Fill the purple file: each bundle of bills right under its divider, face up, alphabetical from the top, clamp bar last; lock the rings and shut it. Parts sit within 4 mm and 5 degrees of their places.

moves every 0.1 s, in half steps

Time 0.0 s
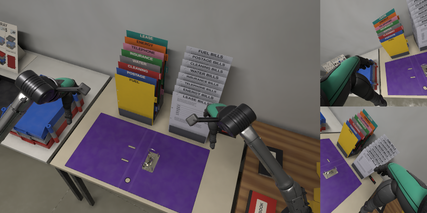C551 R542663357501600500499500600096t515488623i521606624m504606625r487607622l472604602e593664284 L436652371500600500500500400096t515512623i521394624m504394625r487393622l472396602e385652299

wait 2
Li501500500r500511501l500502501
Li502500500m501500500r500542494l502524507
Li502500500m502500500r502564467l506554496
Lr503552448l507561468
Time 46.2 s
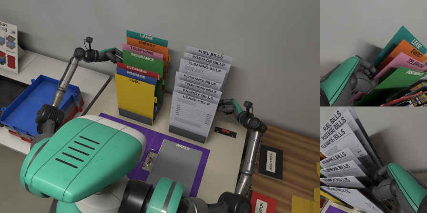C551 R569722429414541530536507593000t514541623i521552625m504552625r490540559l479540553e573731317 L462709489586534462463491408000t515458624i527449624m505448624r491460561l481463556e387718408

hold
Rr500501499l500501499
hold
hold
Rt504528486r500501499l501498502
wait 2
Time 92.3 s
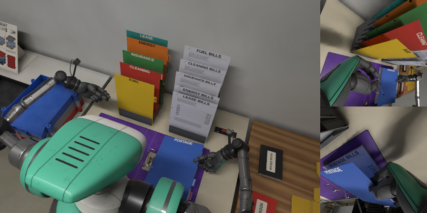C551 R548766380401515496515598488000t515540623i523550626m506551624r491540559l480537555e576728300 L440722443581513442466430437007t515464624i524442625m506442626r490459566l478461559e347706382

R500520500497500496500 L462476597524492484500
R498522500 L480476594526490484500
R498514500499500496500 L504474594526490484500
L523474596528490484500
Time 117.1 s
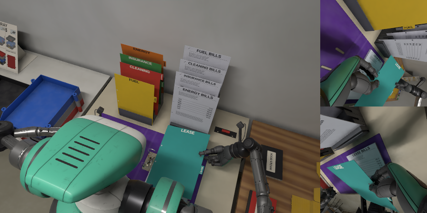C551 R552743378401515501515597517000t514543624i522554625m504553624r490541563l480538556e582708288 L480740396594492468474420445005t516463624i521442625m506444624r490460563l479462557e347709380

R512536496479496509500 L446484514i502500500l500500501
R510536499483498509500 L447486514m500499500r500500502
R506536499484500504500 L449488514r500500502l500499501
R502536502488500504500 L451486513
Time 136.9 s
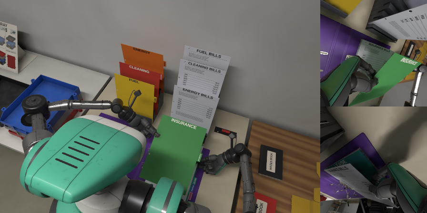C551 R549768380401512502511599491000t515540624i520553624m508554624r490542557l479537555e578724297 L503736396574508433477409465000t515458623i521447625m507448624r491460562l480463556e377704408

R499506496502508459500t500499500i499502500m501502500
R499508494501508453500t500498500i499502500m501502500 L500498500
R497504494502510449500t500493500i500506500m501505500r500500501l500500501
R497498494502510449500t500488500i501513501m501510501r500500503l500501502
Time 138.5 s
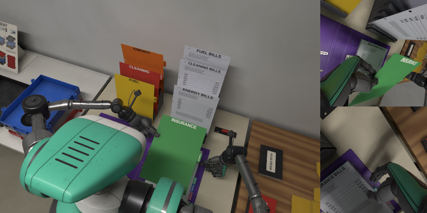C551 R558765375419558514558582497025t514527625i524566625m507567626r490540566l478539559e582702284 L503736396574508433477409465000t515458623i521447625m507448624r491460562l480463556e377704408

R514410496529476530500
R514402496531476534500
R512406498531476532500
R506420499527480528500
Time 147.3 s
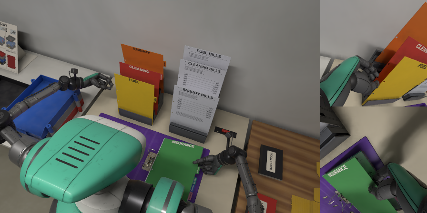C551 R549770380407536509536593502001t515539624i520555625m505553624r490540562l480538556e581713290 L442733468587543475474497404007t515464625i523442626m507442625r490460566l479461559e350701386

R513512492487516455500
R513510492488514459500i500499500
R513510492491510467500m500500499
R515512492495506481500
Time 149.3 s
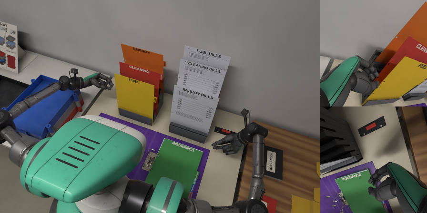C551 R570749396409540495538589525007t515536624i523558626m507558625r490540566l479539559e580718310 L442733468587543475474497404007t515464625i523442626m507442625r490460566l479461559e350701386

R524436565536488509500
R525436569543498504500
R527436571548504499500e498490525
R530432578556508498500e499492518
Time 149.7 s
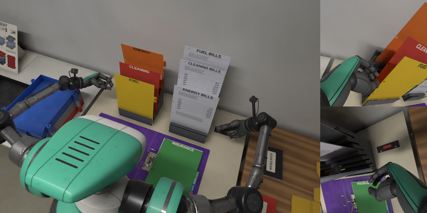C551 R575736410407538502533579551007t515536624i523558626m507558625r490540566l479539559e579718319 L442733468587543475474497404007t515464625i523442626m507442625r490460566l479461559e350701386

R531424586562512497500
R532422590566512496500
R532422590566514496500
R534424590566514498500
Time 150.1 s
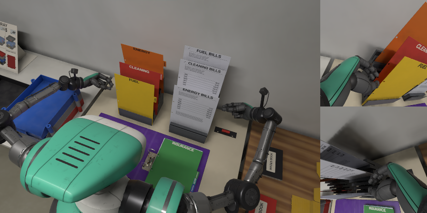C551 R581720429409534524539550578007t515536624i523558626m507558625r490540566l479539559e577717325 L442733468587543475474497404007t515464625i523442626m507442625r490460566l479461559e350701386

R531426588564514498500
R528436579558512497500
R524446567550510497500
R519460548536508499500
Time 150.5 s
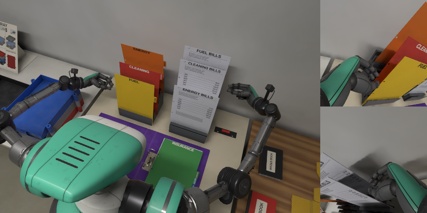C551 R587707445412522541545515588007t515536624i523558626m507558625r490540566l479539559e572717336 L442733468587543475474497404007t515464625i523442626m507442625r490460566l479461559e350701386

R513474532524506500500
R506488515512504500500
R503494506
hold
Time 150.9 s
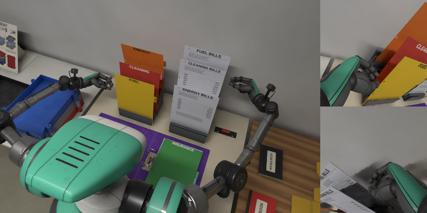C551 R588703450413517546547505588007t515536624i523558626m507558625r490540566l479539559e570716340 L442733468587543475474497404007t515464625i523442626m507442625r490460566l479461559e350701386

hold
R486500504 L515498494
R471498510 L529498490
R464498514 L536498486
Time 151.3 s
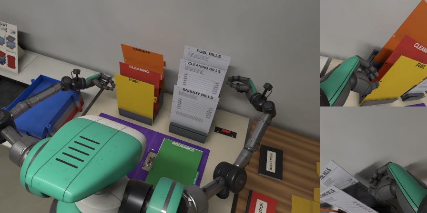C551 R585703451413517546547505588007t515536624i523558626m507558625r490540566l479539559e570717340 L446733467587543475473497404007t515464625i523442626m507442625r490460566l479461559e350701386

R464498514 L534498487
R468500513 L532498487
R471498510 L528498488
R483500507 L517498491
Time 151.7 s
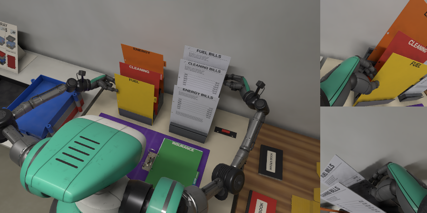C551 R579703454413517546547506588007t515536624i523558626m507558625r490540566l479539559e569720340 L452733464587543475473497404007t515464625i523442626m507442625r490460566l479461559e351702387

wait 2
L500500500
Rt500501501i500497500m500498501 Lt500497500i500503500m500503500
R499498496t500504501i500494500m500496501 L500500498t500494500i500506500m500505500
Rt500504500m500495500 L499500494
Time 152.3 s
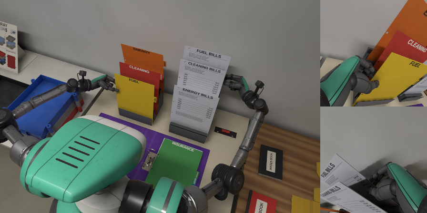C551 R578703454413517546547506588004t515537625i524555626m507556626r490540566l479539559e568720340 L452733464587543475474497404003t515462625i524444626m507444625r490460566l479461559e351702387

R499498496t500506499i500495499m500494499 Lt500495500i500505500m500505500
Rt501510497i499494498m499495498r500500499 Lt501491497i499505498m499504498
Rt503522491i497490495m499491495r500500497l500500498 Lt503479491i498510495m499509495r500500497l500499498
R500500498t505532484i496485493m498486492 Lt504469483i496515492m498513491l501500497
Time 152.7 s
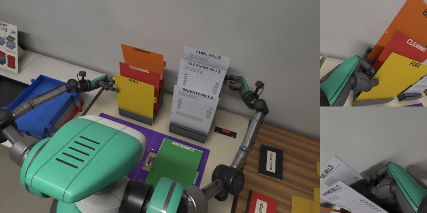C551 R578703453413517546547506588000t515540624i524552625m506553625r490540565l479539559e569721339 L452733464587543475474497404000t515459624i524448626m506447625r490460565l479461559e351702387

Rt505532484i496485493m499486492r500500497l501500497 Lm499514492r500500497l501500497
Ri496484493m497486492r500500497 Lt504470485i496516493m500515492r500500497l501499497
Rl501501498 L498500498l502502499
Rm501485491r500500497l501501498
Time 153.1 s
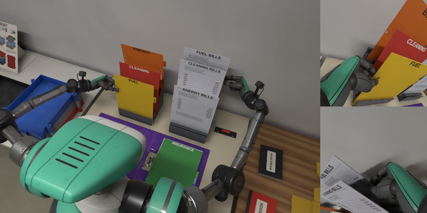C551 R578703453413517546547505588000t514541624i522552625m509552625r490540562l479539556e569721339 L452733463587543475474497404000t515459624i527449625m504448624r490460561l479461555e351702387

Rl500500498
Rr500501497l500500498 Lt504469484i492515492m501513492
hold
Rr500501497l500501498
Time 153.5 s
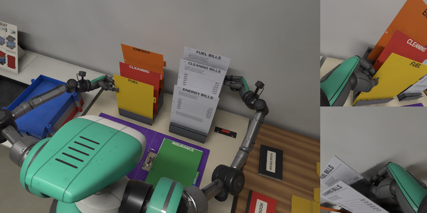C551 R578702453413517546547505588000t514541624i522552625m503552625r490541559l479540553e569721339 L452733463587543475474497404000t514458624i523449625m503448625r490460561l480463556e351702387

hold
hold
Rt505530484r500501499l500501499
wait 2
Rr500501499l502498502
hold
Rl501498503
Rl501498503
hold
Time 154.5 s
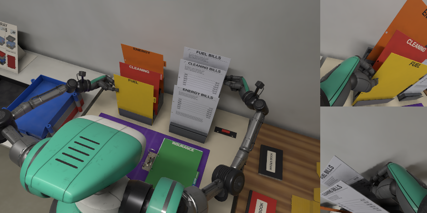C551 R578702453413516546547505588000t514542624i522552625m503552625r490542556l479538555e569721339 L452733463587543475474497404000t514458624i521448625m503448625r490460561l480463556e351702387

Rl502498502
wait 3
R500500500 L500498500
R502496500500500500500 L500494502
R510482499503502504500 L495480505497500496500
R518466495505502507500 L489464506497500492500
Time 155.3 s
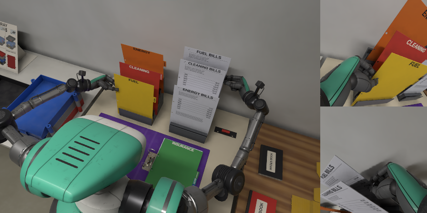C551 R579701453413516546548505588000t513541624i522552625m503552625r490542556l480537556e569721339 L452732464587542475473497404000t514458624i521448625m503448625r490460561l480463556e351701387

R521452493505500509500 L485452506497498490500
R519446493505500509500e507470505 L487446506497498490500
R514442496503500508500 L491438505497500490500
R510438497503502508500 L495434505499500490500
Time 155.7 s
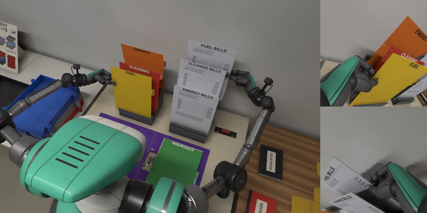C551 R583691452412509547548505588000t513541624i522552626m503552624r490542556l480537556e570715340 L449721465590536474474496404000t514458624i521448625m503448624r490460561l480463556e349700386

R506434497505500507500 L497434507497500492500
R505434495507500509500 L499434506497500492500
R505426493510500511500 L501430504495500493500
R505418491512502510500 L499436494491500495500
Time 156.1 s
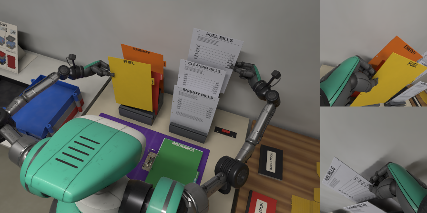C551 R584677451412502547547504588000t513541624i522552626m503552624r490542556l480537556e570710343 L449707467592530474474495404000t514458624i521448625m503448624r490460561l480463556e350698386

R506406487514502512500 L497460468484500502500
R504400485514500512500 L493492442475500510500
R504398483516500512500 L491518429470502515500
R501396482518500509500 L494526430468504515500
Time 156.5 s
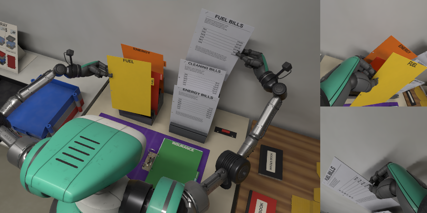C551 R585657449412490547548499588000t513541624i522552626m503552624r490542556l480537556e570704345 L448704457590531469475479406000t514458624i521448625m503448624r490460561l480463556e346695381

R499398482517500508500 L497532440466508515500
R499396480519500505500 L500536447464510516500
R499402480519500505500 L500542449458512516500
R496412476515500504500 L502550445454514519500
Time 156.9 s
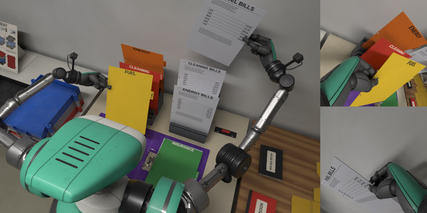C551 R585636444413481545548490587000t513541624i522552626m503552624r490542556l480537556e569695347 L447711445584531456473453416000t514458624i521448625m503449624r490460561l480463556e345695380

R489432465e510486486 L501556441450516520500
R483456452498500502500e524512468 L503562439448516520500
R477484443490500501500 L503564437448514518500
R471506440484500500500 L504564435450514518500e511504517
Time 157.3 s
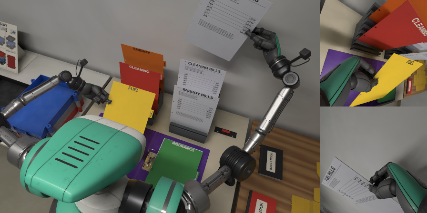C551 R582626436413480545548491587000t513541624i522552626m503552624r490542556l480537556e572696342 L447723432576522438474424441000t514458624i521448625m503449624r490460561l480463556e347697383

R468534450478500499500 L501560439454512517500
R468556462471498498500 L500552447460510516500
R466580473463496497500 L500542460470506513500
R462594473459496496500 L500526474481504507500
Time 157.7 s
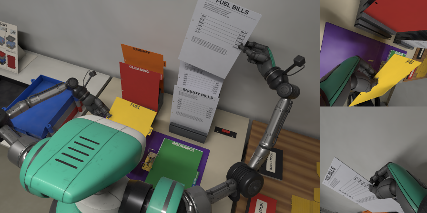C551 R575637427413490548547507588000t513541624i522552626m503552624r490542556l480537556e578703331 L447734421569511429480408467000t514458624i521448625m503449624r490460561l480463556e349698385

R463600469457494496500 L500514486490502503500
R464600463459494498500
R467596456462494504500
R470594450462492506500e514514429
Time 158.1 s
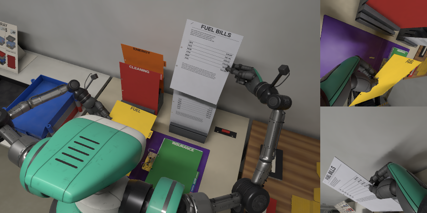C551 R568658420411504546545532584000t513541624i522552626m503552624r490542556l480537556e581709318 L447736419569509428482406471000t514458624i521448625m503449624r490460561l480463556e349698385

R475594441465490509500
R478596433466490513500
R477600427466490515500
R477602425466488513500
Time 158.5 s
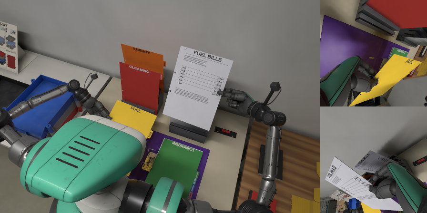C551 R563678407408507540537555575000t513541624i522552626m503552624r490542556l480537556e583711300 L447735419569509428482406471000t514458624i521448625m503449624r490460561l480463556e349698385

R475594431468488513500e496466408
R477584439470490513500e490494435
R477582441472490512500e484538464
R480594434470490515500e476574473
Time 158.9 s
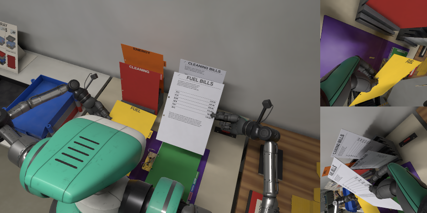C551 R558697394406507532526573563000t513541624i522552626m503552624r490542556l480537556e581711286 L447735419569509428481406470000t514458624i521448625m503449624r490460561l480463556e349698385

R482606432466492515500
R482612436464492516500
R483616442462492516500
R489620451460492516500
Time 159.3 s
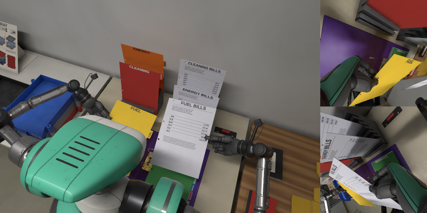C551 R554719381403503526515589544000t514541624i522552626m503551624r490542556l480537556e575724279 L447735419569509428482406470000t514458624i521448625m503449624r490460561l480463556e349699385

R492624459458494518500
R493628467458496518500
R496624472460496516500
R496610476464496514500
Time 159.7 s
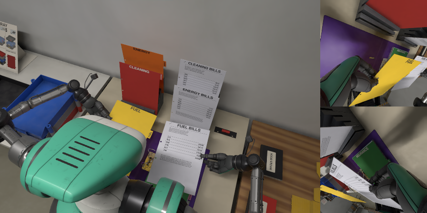C551 R552745374403498522502599516000t514541624i522552626m503551624r490542556l480537556e573726277 L447735419569509428482406470000t514458624i521448625m503449624r490460561l480463556e349699385

R497590480469498511500
R498564484477498508500
R499540490486500504500
R499516496494500503500
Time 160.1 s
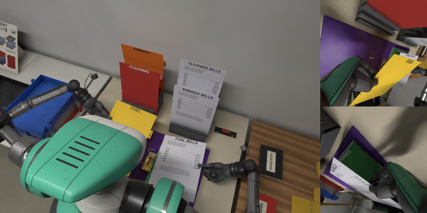C551 R552759371402496521495600500000t514541624i522552626m503551624r490542556l480537556e573727279 L447735419569509428482406471000t514458624i521448625m503449624r490460561l480463556e349699385

hold
hold
hold
R494502503499504496500 L513500494
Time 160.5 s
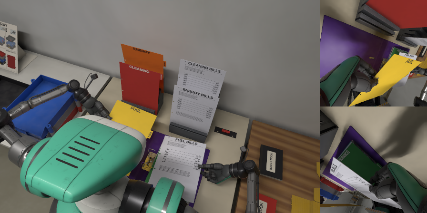C551 R552760370402495521495600499000t514541624i522552626m503551624r490542556l480537556e573728279 L447735419569509428482406471000t514458624i521448625m503449624r490460561l480463556e349699385

R488504504501506492500 L530500487
R483508507500508490500 L551500478500500498500
R483510507500510490500e498490484 L565500474
R486516504501508492500 L576500468501498496500
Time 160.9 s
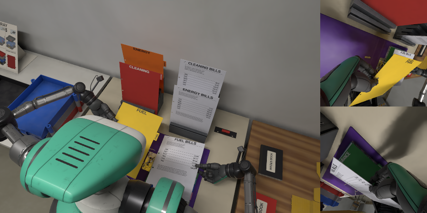C551 R549762372404501527501600499000t514541624i522552626m503551624r490542556l480537556e572726277 L456736415569509428481406471000t514458624i521448625m503449624r490460561l480463556e352700389

R492520501 L582500467
R496520501 L586500465501496496500e533506533
R500516500500500498500 L588500465e538502537
R500514500497500496500 L586500465501498496500
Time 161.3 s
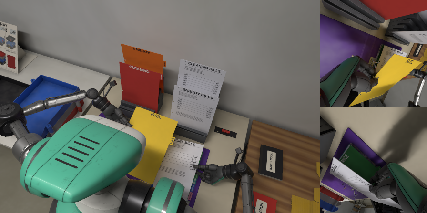C551 R548765372404504528504600499000t514541624i522552626m503551624r490542556l480537556e572727276 L474736409570508429479407469000t514458624i521448625m503449624r490460561l480463556e358701395

R498514500497500494500 L586500465501498496500
L584500467501496496500
R500502500 L584500467501496496500
L576500470
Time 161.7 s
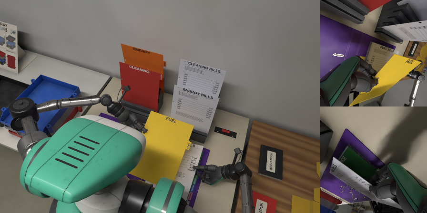C551 R547768372404507528506600498000t514541624i522552626m503551624r490542556l480537556e572727276 L491736402571506430477408468000t514458624i521448625m503449624r490460561l480463556e369703403

L567500474502498498500e553496530
L550500480
L532498487
L515498494
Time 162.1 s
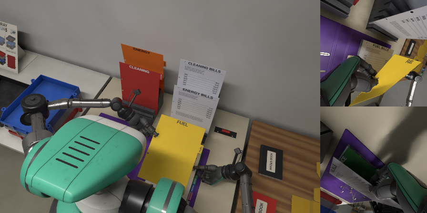C551 R548768372404507528506600498000t514541624i522552626m503551624r490542556l480537556e572727276 L502736397572506431476409467000t514458624i521448625m503449624r490460561l480463556e377702408

hold
hold
R500498500499500494500t504524489i498488495m502489494l499500500 L500500498500500498500
R500498500496500488500t501508497i499496498m501496498l499500500
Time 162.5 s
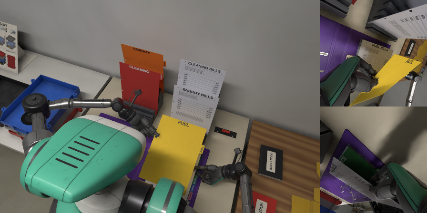C551 R548768372404508528508600498000t514541624i522552626m504552624r490542556l480537556e572726276 L503736397572506431476409467000t514458624i521448625m503449624r490460561l480463556e378702408

R498500500495500481500t500499500i500501500m499500500l501500500
R498502498492500473500t499499500m498501500l501500500
R498504498488500463500t500499500i500502500m499502500
R498504498488500457500t500499500i500503500m499503500
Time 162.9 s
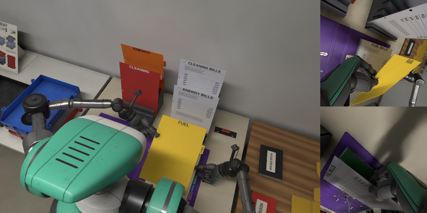C551 R548769372408527527526596492000t514538624i522554626m503553624r490542556l480537556e575720276 L503736397572506431476409467000t514458624i521448625m503449624r490460561l480463556e378703408

R498500500487500455500t500495500i500508500m499506500r500499502l500500501
R496498499487500455500t501489500i500513500m500514500r500497503l500501502
R498498500488500459500i501510500m501514500r500498506
R502500498491500465500m503512500r500499504l500502502
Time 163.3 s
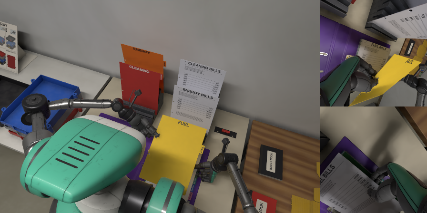C551 R547770372420556523553583484021t514530624i522565626m503566625r490540559l479537557e579711280 L503736397572506431476409467000t514458624i521448625m503449624r490460561l480463556e378703408

R508498497495500479500i501501500m503504501r500500503l500502502 L500498500
R511500494m502498501r500500502l500501501
R515502494m501496500r500500502l500501501
R517502493i501499500m501496500r500500502
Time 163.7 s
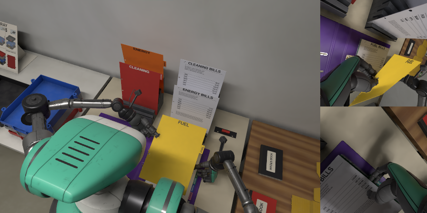C551 R550771371426564522561577482025t515527624i523567626m506568625r490540563l479539559e580708281 L503736397572506431476409467000t514458624i521448625m503449624r490460561l480463556e378703408

R521494491r500500502e499486494
R525484490500498502500r500500502e494506485
R525474492503496504500r500500502
R524466496507492509500i499500500
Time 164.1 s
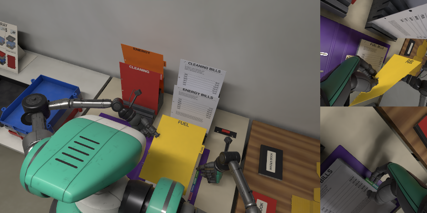C551 R554768370425562522560578484024t515527624i524566626m507566625r490540565l479539559e579708278 L503736397572506431476409467000t514458624i521448625m503449624r490460561l480463556e378702408

R518458501514486514500
R515448506519480517500
R516434510524476523500
R518424511526472526500
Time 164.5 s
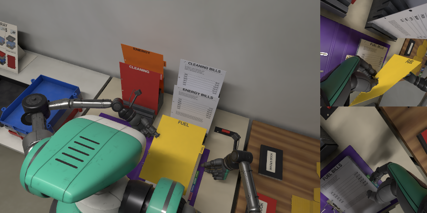C551 R558757370416551519552586501024t515527624i523566626m507566625r490540566l479539559e577715276 L503736397572506431476409467000t514458624i521448625m503449624r490460561l480463556e378702408

R518422513528472528500
R516424514528472526500
R512434512526476524500
R504446514521480519500
